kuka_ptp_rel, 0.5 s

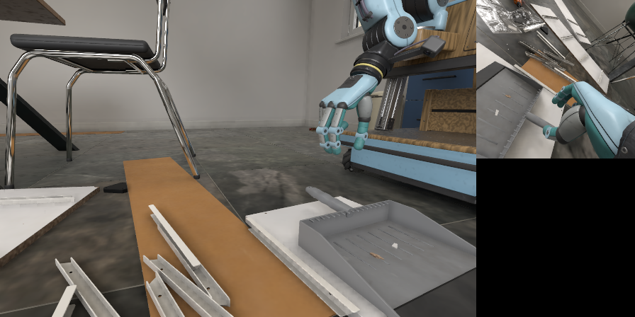R joints -10 59 23 132 33 -52 -21, 724 159 188, -4 -1 -100, 99 12 -4, 48, tips 15 15 124, 21 78 125, 4 78 125, -9 31 80, -22 39 95. Torso joints 112. Camera 1074 550 262, -30 -93 -21, -95 30 0

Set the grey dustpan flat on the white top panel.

END
